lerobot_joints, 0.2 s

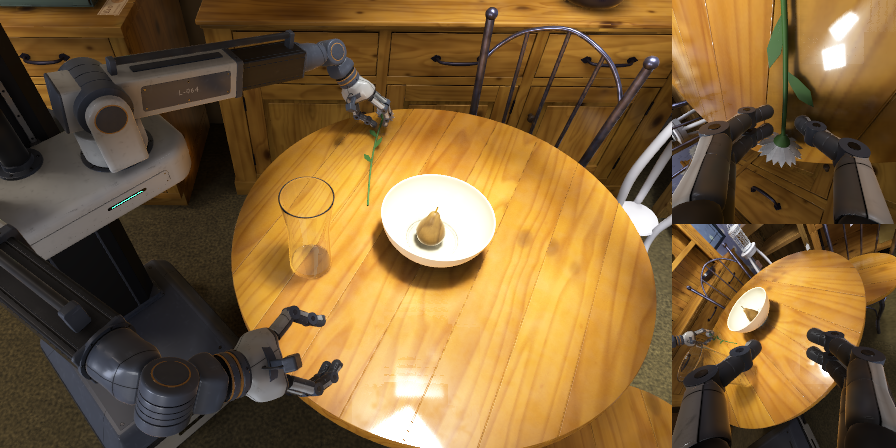R joints -12 92 207 57 -74 47, 695 165 1011, 13 85 -51, 78 -40 -48, 50, tips 0 -34 145, 12 33 146, -12 33 147. L joints 83 78 156 30 -56 -68, 228 815 790, 45 34 -82, -75 -34 -56, 23, tips 0 20 145, 12 -19 146, -12 -19 146. Torso joints 599. Camera 944 -48 1692, -46 44 -77, 70 72 0
{"right_j1.pos": -11.6, "right_j2.pos": 92.4, "right_j3.pos": 206.8, "right_j4.pos": 57.3, "right_j5.pos": -74.0, "right_j6.pos": 46.6, "right_grip.pos": 39, "right_thumb_x.pos": 0.0, "right_thumb_y.pos": -33.9, "right_thumb_z.pos": 145.5, "right_index_x.pos": 11.5, "right_index_y.pos": 32.9, "right_index_z.pos": 146.4, "right_middle_x.pos": -11.5, "right_middle_y.pos": 33.1, "right_middle_z.pos": 146.7, "left_j1.pos": 83.2, "left_j2.pos": 78.3, "left_j3.pos": 156.4, "left_j4.pos": 29.6, "left_j5.pos": -56.3, "left_j6.pos": -68.3, "left_grip.pos": 18, "left_thumb_x.pos": 0.0, "left_thumb_y.pos": 20.5, "left_thumb_z.pos": 145.3, "left_index_x.pos": 11.5, "left_index_y.pos": -19.3, "left_index_z.pos": 146.4, "left_middle_x.pos": -11.5, "left_middle_y.pos": -19.3, "left_middle_z.pos": 146.4, "t1.pos": 598.9}

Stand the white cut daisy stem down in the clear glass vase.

{"right_j1.pos": -11.6, "right_j2.pos": 92.4, "right_j3.pos": 206.8, "right_j4.pos": 57.3, "right_j5.pos": -74.0, "right_j6.pos": 46.6, "right_grip.pos": 39, "right_thumb_x.pos": 0.0, "right_thumb_y.pos": -33.5, "right_thumb_z.pos": 145.4, "right_index_x.pos": 11.5, "right_index_y.pos": 32.5, "right_index_z.pos": 146.3, "right_middle_x.pos": -11.5, "right_middle_y.pos": 32.7, "right_middle_z.pos": 146.7, "left_j1.pos": 83.0, "left_j2.pos": 78.0, "left_j3.pos": 158.7, "left_j4.pos": 29.6, "left_j5.pos": -55.9, "left_j6.pos": -68.3, "left_grip.pos": 18, "left_thumb_x.pos": 0.0, "left_thumb_y.pos": 20.7, "left_thumb_z.pos": 145.4, "left_index_x.pos": 11.5, "left_index_y.pos": -19.6, "left_index_z.pos": 146.3, "left_middle_x.pos": -11.5, "left_middle_y.pos": -19.7, "left_middle_z.pos": 146.3, "t1.pos": 598.9}
